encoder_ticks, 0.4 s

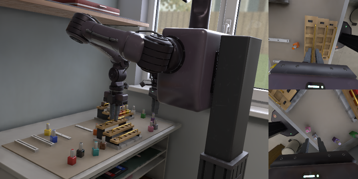R joints 110 59 -123 123 -71 0 -90, 387 -249 117, 0 0 -100, 87 -48 0, 29. L joints 104 16 -115 104 -67 8 -85, 422 28 115, 0 0 -100, -99 -14 0, 14. Torso joints 744. Base. Camera -401 857 470, 64 -75 -18, -74 -66 9
3302,2725,650,3448,1235,2049,1020,29,3233,2225,744,3231,1288,2141,1084,14,744,0,0,2048

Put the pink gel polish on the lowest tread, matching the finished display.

3295,2703,659,3457,1237,2048,1050,29,3264,2263,753,3223,1265,2175,1066,29,744,0,0,2048
